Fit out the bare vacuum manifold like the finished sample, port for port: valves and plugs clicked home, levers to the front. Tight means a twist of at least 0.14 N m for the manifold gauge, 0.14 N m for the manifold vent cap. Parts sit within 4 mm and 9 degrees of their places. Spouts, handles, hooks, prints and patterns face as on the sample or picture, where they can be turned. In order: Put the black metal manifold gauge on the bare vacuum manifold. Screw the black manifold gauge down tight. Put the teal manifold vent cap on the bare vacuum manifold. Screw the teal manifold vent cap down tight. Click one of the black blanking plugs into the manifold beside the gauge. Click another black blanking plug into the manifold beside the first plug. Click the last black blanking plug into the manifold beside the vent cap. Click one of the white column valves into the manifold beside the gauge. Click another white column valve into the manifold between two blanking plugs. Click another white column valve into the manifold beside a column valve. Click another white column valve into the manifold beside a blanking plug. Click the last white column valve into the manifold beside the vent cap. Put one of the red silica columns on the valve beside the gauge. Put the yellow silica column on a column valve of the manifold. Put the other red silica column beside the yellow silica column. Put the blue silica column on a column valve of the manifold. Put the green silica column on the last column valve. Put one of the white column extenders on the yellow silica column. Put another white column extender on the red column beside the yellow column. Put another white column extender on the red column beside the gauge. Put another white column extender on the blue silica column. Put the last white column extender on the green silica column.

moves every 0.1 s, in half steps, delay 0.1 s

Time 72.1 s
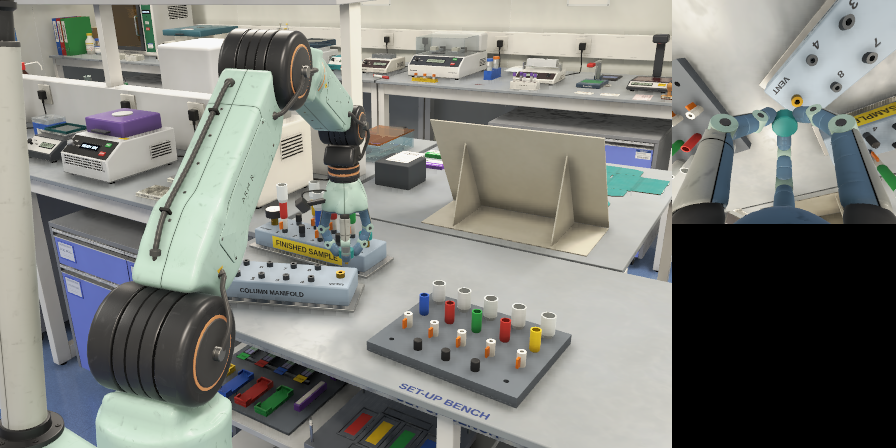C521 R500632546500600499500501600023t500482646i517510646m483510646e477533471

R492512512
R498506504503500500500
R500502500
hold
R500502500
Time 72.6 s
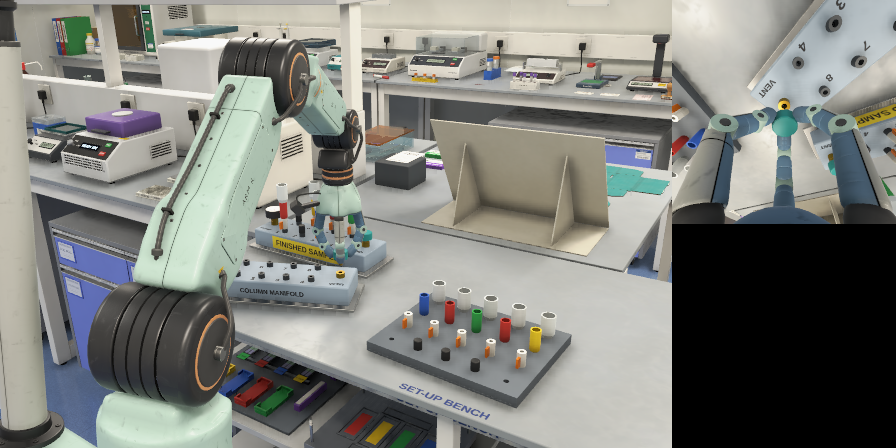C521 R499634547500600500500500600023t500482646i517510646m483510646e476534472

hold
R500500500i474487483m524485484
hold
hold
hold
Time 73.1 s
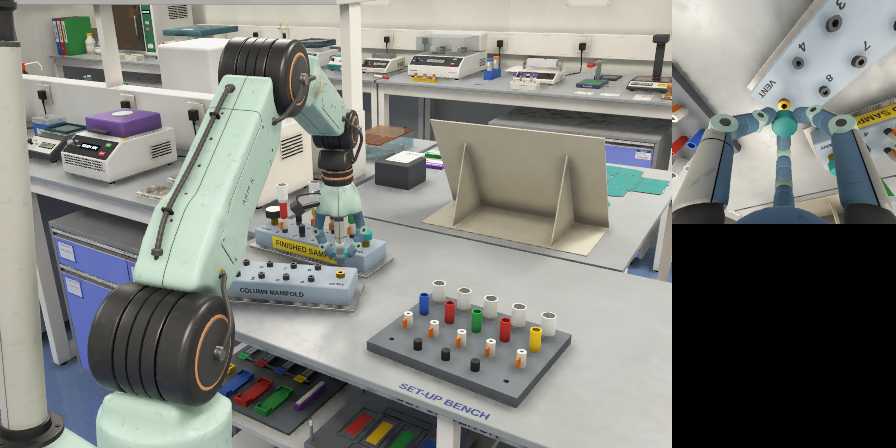C521 R499634547500600500500500600023t500481646i517510646m482510646e476535472

R499506499
R495510497
R496512498
R499510499
R500510500
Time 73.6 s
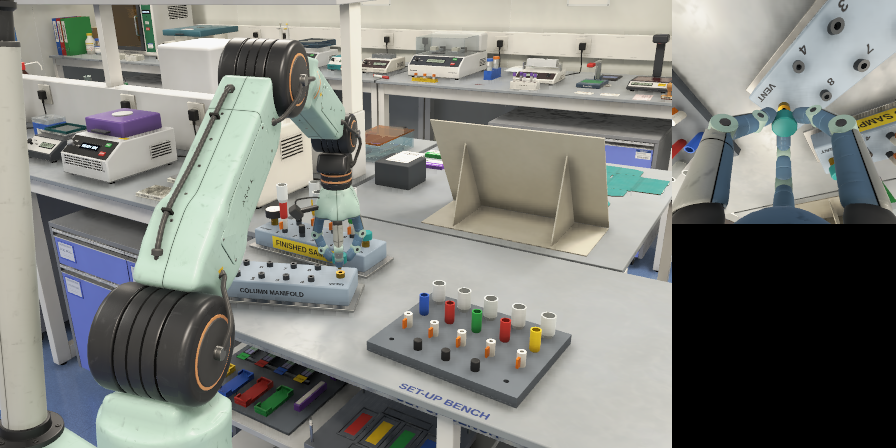C521 R498636547500600500500500600023t500481646i517510646m482510646e476535472

R500510500i475486484
R500510500
R500508500
R500506500
hold
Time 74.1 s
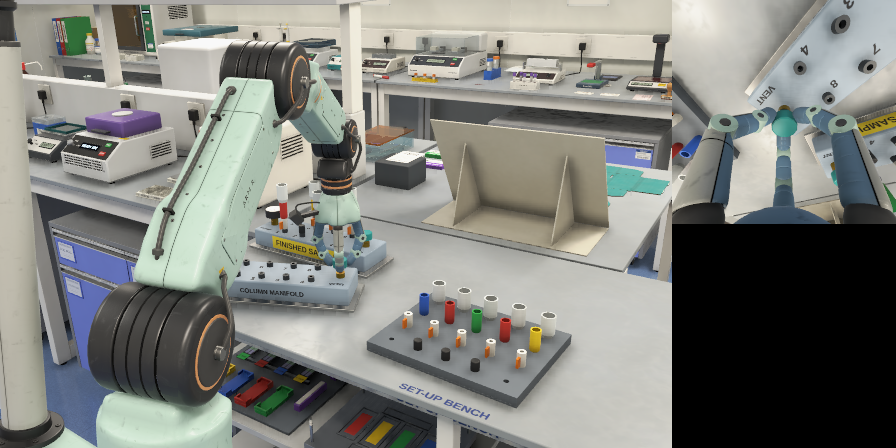C521 R498639547500600500500500600023t500482646i516511646m482510646e476536473

hold
Ri476486484m526486483
R500500500500502500500
R500500500500516500500
R500502500500534500500
R500502500499558501500
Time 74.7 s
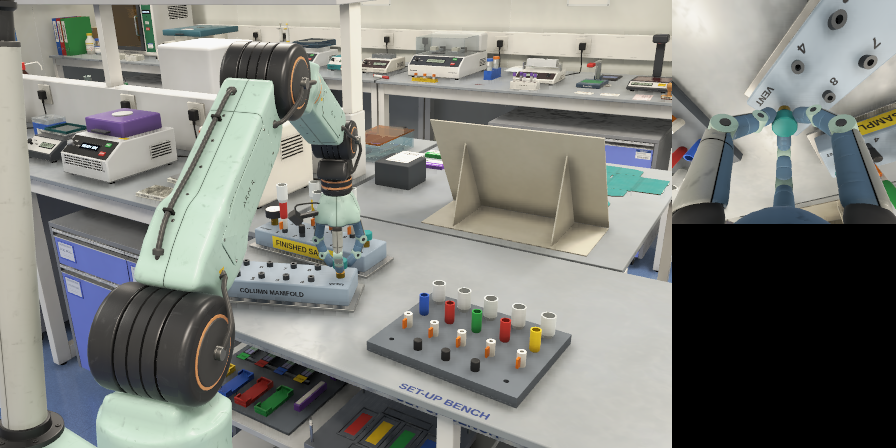C521 R498639547501600500518500598023t500482646i517510646m482510646e476536473

R500502500499580501500
R500502500500596500500
R500502500500604500500
R500502500501608501500
R501502499501606501500
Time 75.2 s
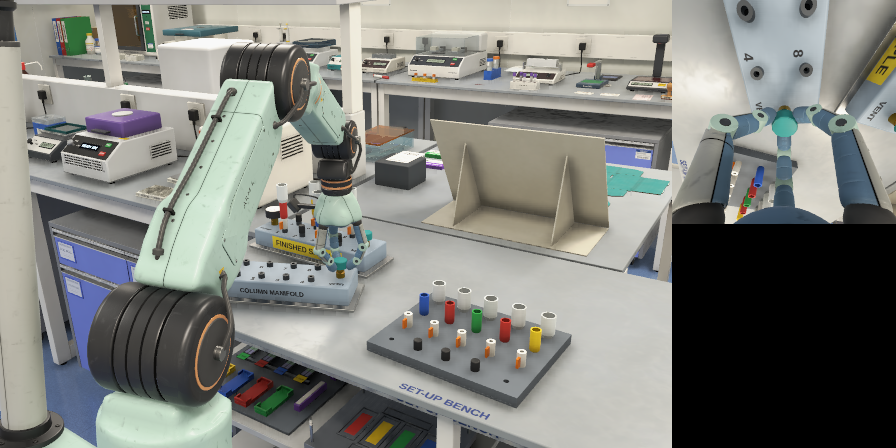C521 R498639547500600500585500553023t500482646i517510646m483510645e476536473

R501502499500608500500
R500502500499608501500
R501502499499608501500
R501502499500608500500
R501502499500610500500
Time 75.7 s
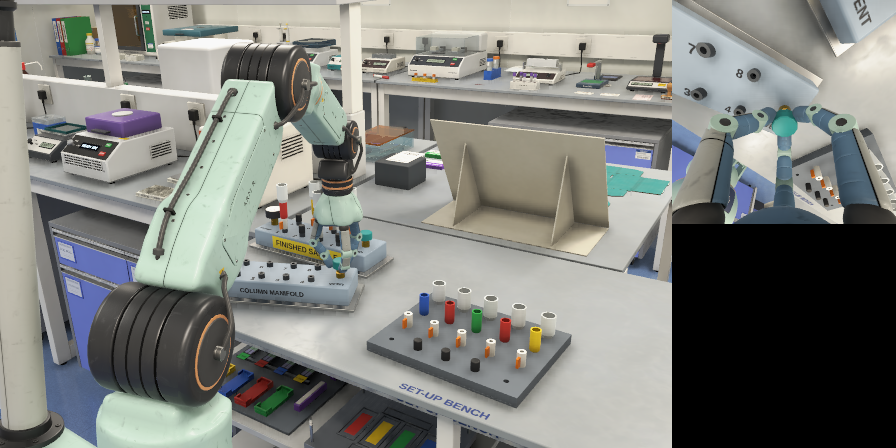C521 R498639547500600500589500455023t500481646i518509646m483510645e477536473

R501502499500606500500
R500502497499608501500i474488484m524485484
R500500497499606501500
R500502497500588500500
R500502497500564500500
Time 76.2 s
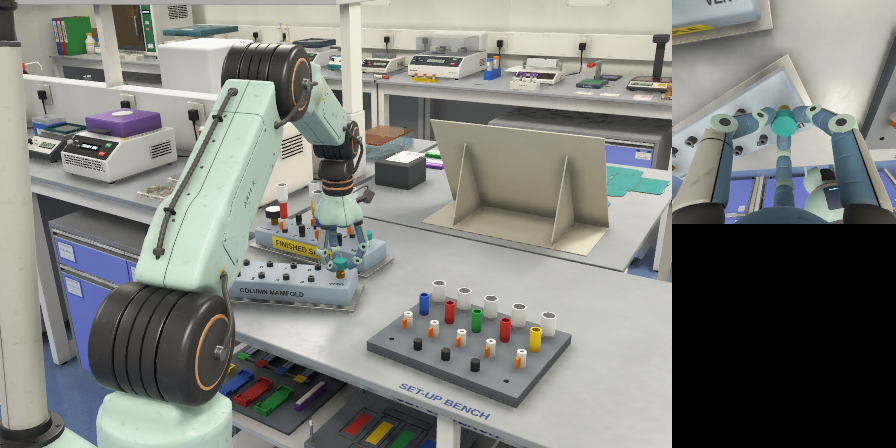C521 R498639547500600500515500401023t500481646i517509645m483510645e477536473

R500500497500534500500
hold
hold
Rt500515493i480491489m519489489
R499498499499496501500t500505498i493497497m507496497
R499498499499488501500t500499500i501500500m499500500
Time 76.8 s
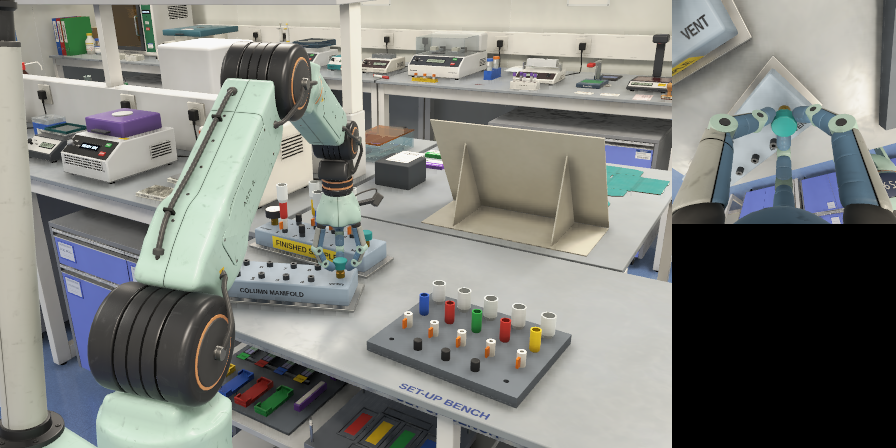C521 R498639547500600500500500400023t500481646i517509646m483510645e477536473

R499500499500478500500t500497500i502502500m497502500
R499500499500456500500t500497500i503502500
R500500500500434500500i502501500
R500500500501412499500
R500500500501400499500t500499500
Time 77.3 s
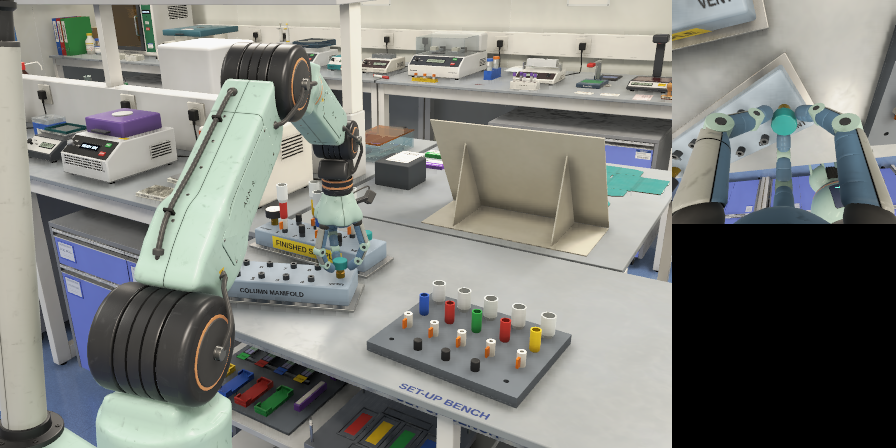C521 R498639547500600500540500408031t500477646i521512646m480511646e477536473

R500498500500394500500t500498500i501501500m499501500
R500500500500390500500m498501501
R500500500501390499500i501501501
R500500500501390499500m499501501
R500500500500390500500
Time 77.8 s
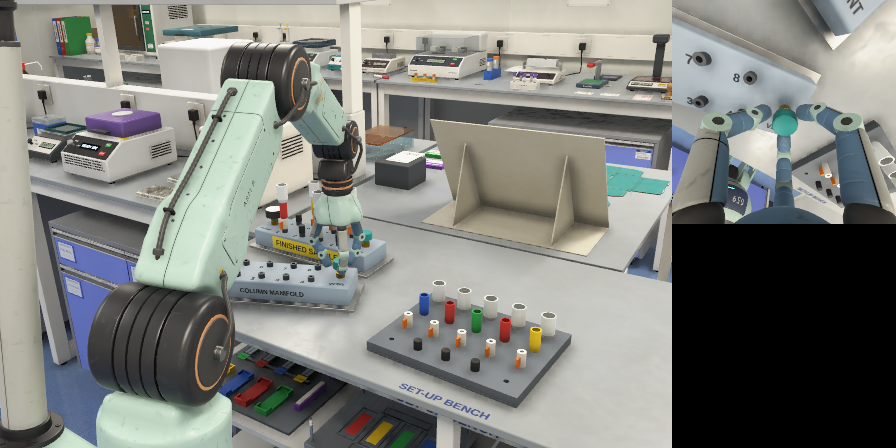C521 R498639547500600500599500485034t500475646i522512646m478512646e476536473

R500500500500390500500
R501500501500392500500
R500500500501390499500
R500500500501392499500
R500500500500392500500
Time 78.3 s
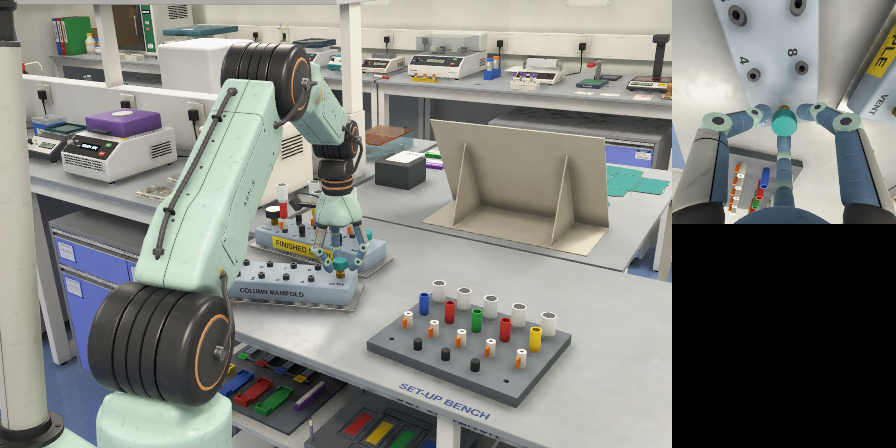C521 R498639547500600500564500577035t500475646i522513647m478513647e476536473

R500500500499390499500
R500500500500392497500
R500500500500392500500
R500500500500390500500
R500500500500392500500
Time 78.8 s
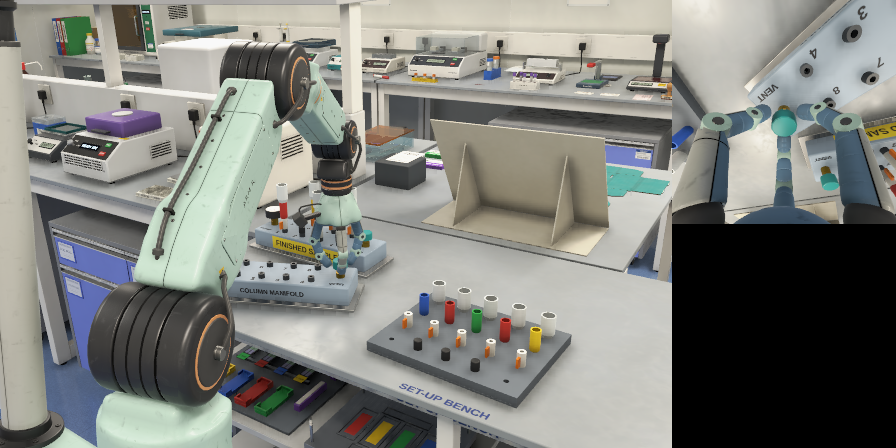C521 R498639547500600500467500594035t500475646i522513647m478513647e477536473

R500500500500392500500
R500500500501390499500
R500500500501392499500
R500500500500392500500
R500500500500392500500
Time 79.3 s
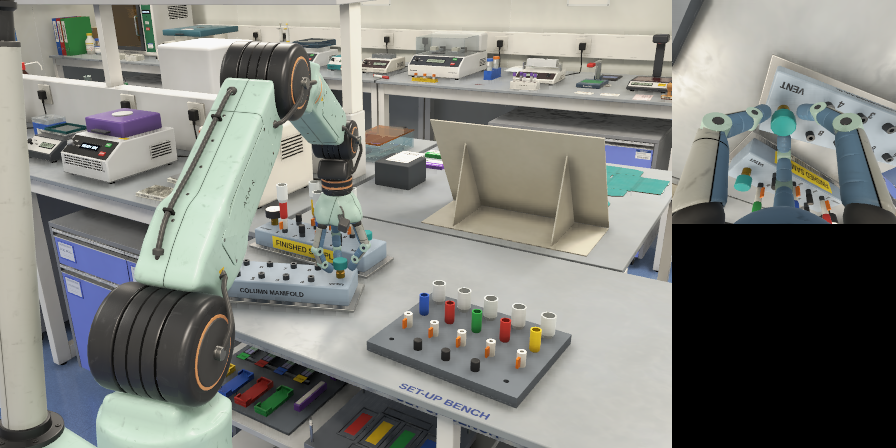C521 R498639547500600500402500520035t500475646i522513647m478513647e477536473

R500500500501392499500
R500500500501394499500
R500500500500414500500
R500500500500436500500
R500500500500464500500
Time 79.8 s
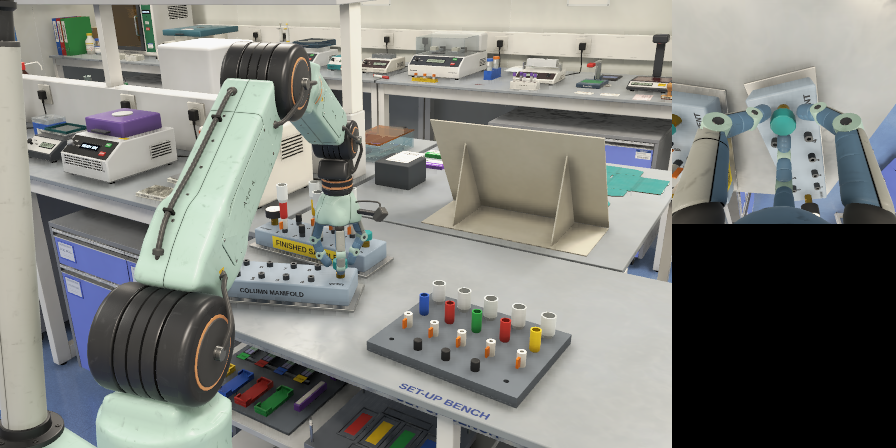C521 R498639547499600500424500435035t500475646i522513647m478513647e477536473

R500500500500488500500
hold
hold
Rt500504500i495497500m504497500
hold
Rt500504500i495497500m505497500
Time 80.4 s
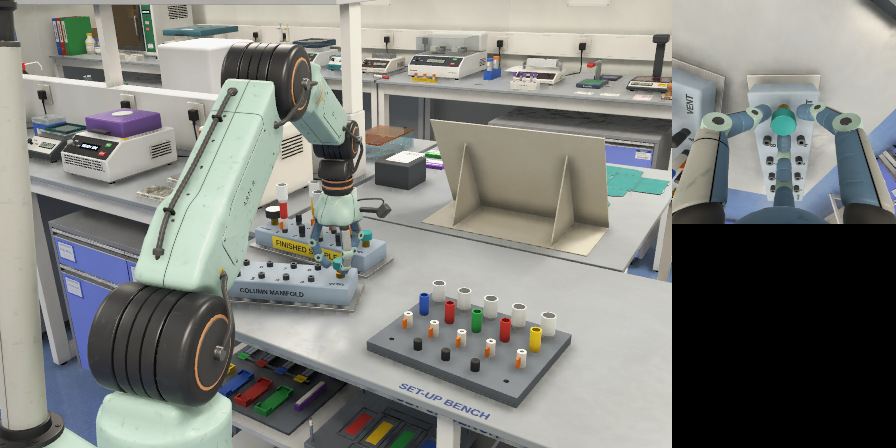C521 R498639547499600500431500428031t500477646i520511647m479512647e477536473

Rt500499500i495497500m505497500
Rt500501500i498499499m501500500
Rt500509497i489494494m510494495
Rt500517493i479488487m520489488
Rt500522489i472485482m527485482
R500500500500508500500i473485482
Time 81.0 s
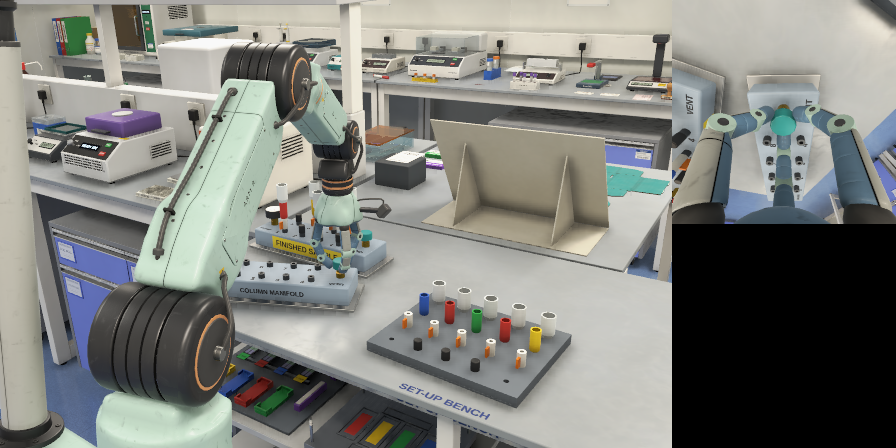C521 R498639547499600500431500428024t500479646i517510646m483510646e477536473

R500502500500522500500
R500502500500544500500t500520490
R500502500500570500500
R500502500500588500500
R500502500500602500500
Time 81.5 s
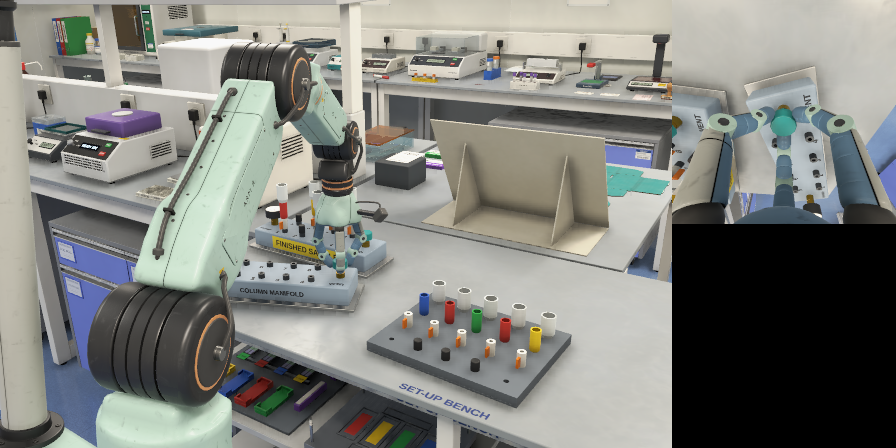C521 R498639547500600500408500461023t500480646i517510646m483510646e477536473

R500502500499606501500
R501500499499606501500
R501500499499608501500
R499502499500606500500
R500500497500606500500
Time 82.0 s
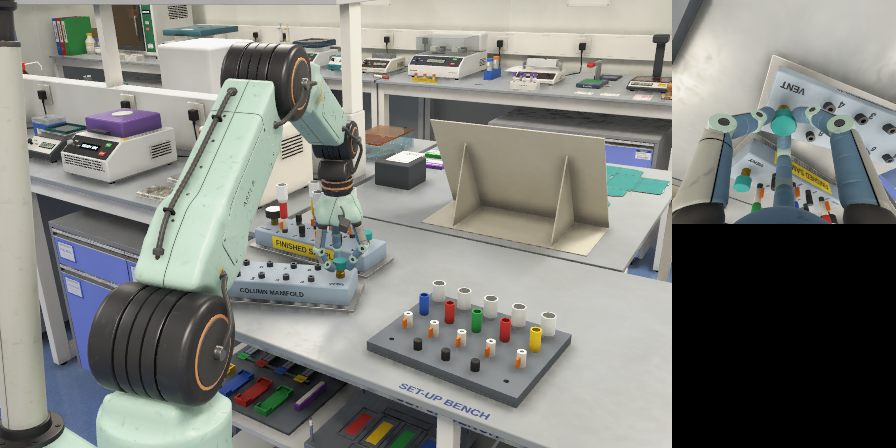C521 R498639547500600500417500556023t500480646i517510646m483510646e476536473

R500500497499608501500
R499500499499608501500
R499500499500608500500
R499500499500608500500
R499500499500606503500
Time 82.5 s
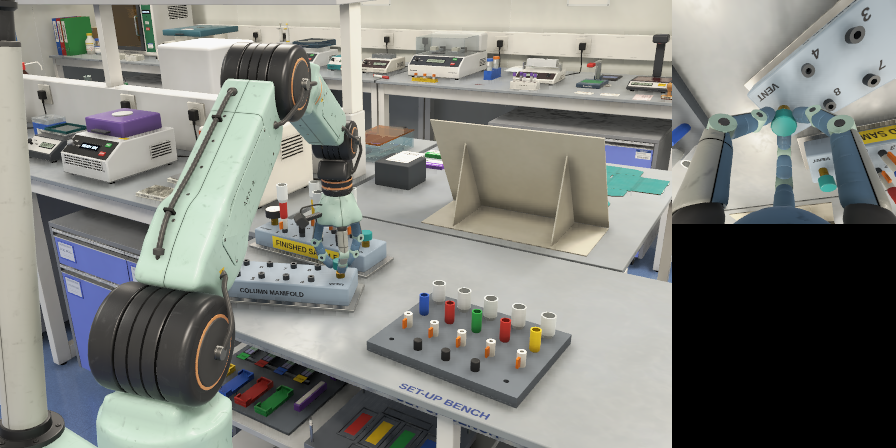C521 R498639547501600500503500600023t500480646i517510646m483510646e476536473

R499500499500608503500
R499500499500610500500i474485483m525486484
R499500499500608500500
R499500499500606500500
R499500499499608501500
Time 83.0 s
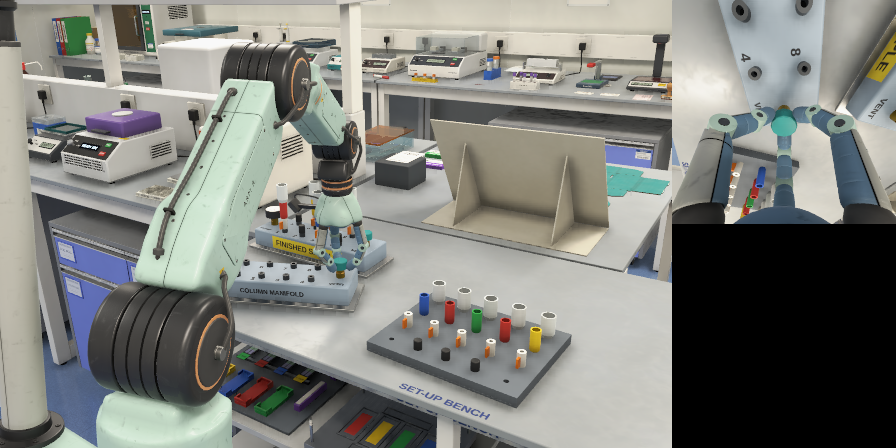C521 R498639547500600500586500551023t500480646i517510646m484510646e476536473

R499500499500608503500
R499500499501606501500
R499500499500606500500
R499500499500608500500
R500500500500608500500
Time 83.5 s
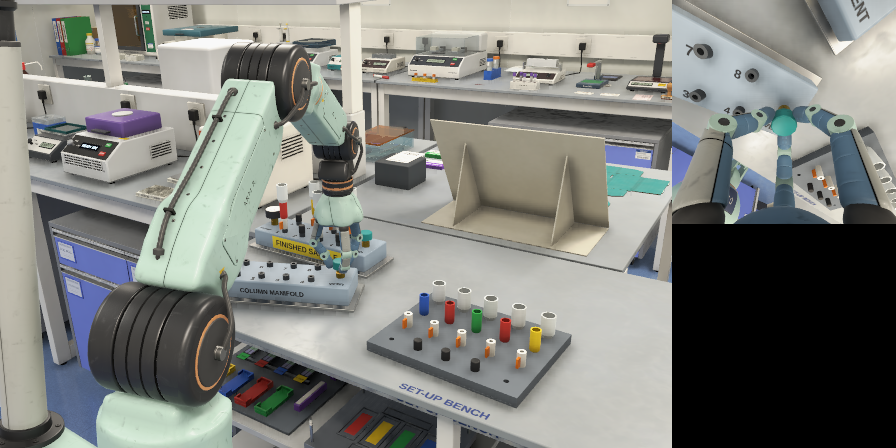C521 R498639547500600500589500454023t500480646i517510646m484510646e477536473

R500500500499606501500
R500500500499608501500
R500500500500596500500
R499500499500574500500
R500500500500550500500
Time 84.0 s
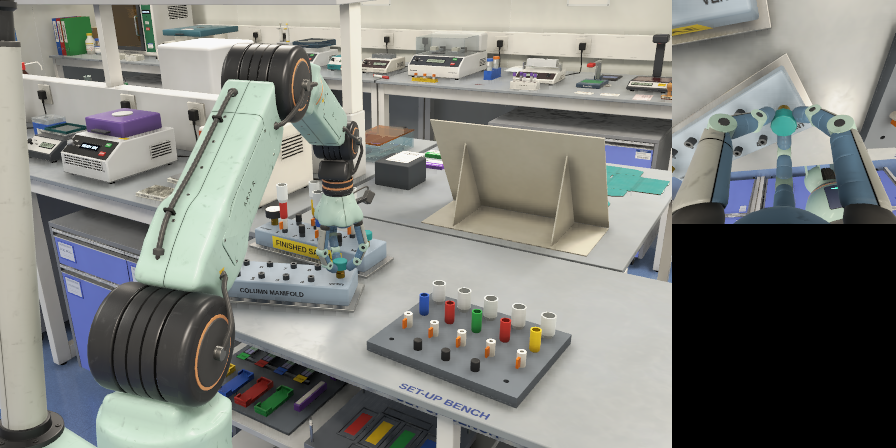C521 R498639547500600500515500401023t500480646i517510646m484510646e477536473

hold
hold
R500500500500500500500
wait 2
Rt500510495i486493493m514492493
R500498500500496500500t500499500i499500500m501500500
R500498500500490500500t500498500i502501500m498501500
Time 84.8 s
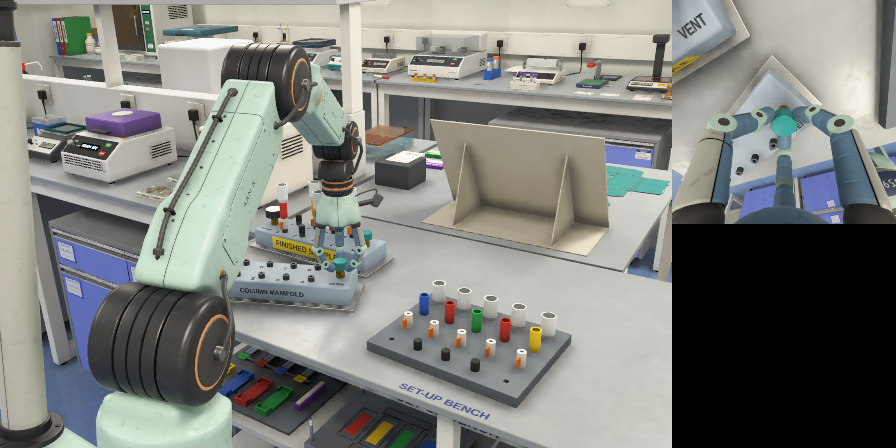C521 R498639547500600500500500400024t500479646i517510647m483510646e477537473

R500500500500480500500t500496500i503502500m497502500
R500500500500458500500m497502500
R500500500500434500500i502501500
R500500500501412499500i503501500m498501500
R500500500501398499500
